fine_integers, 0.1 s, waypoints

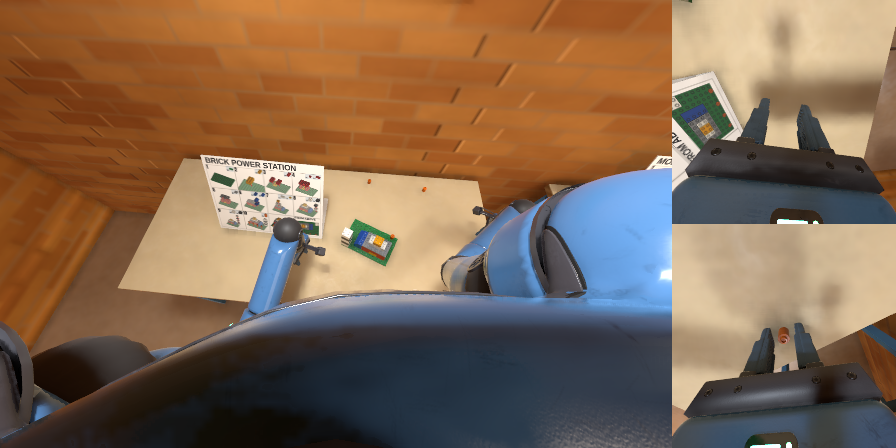R 292 -639 759, 0 0 -100, 76 -66 0, 30. L 359 59 807, 0 0 -100, -76 66 0, 40. Base. Camera 91 -14 1582, 42 -9 -90, -22 -98 0
29199,-63927,75857,-28560,-13029,-57,3036,35889,5932,80668,-13019,28545,-1,4041,0,0,0

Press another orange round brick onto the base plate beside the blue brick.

29205,-63881,75877,-28600,-12997,-33,36,35890,5927,80745,-13021,28546,-13,4041,6,13,4
